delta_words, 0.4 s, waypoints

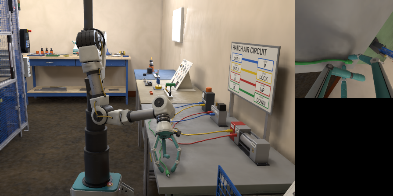R 86 538 1020, 5 74 -67, 6 -67 -74, 52, tips 0 53 154, 19 11 200, -19 11 200. Base. Camera 545, 0 23 97, 100 -1 0

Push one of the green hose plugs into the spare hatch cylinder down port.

R away 1 tipaway 0 close 31t500500499i484491498m517490498 B500500500
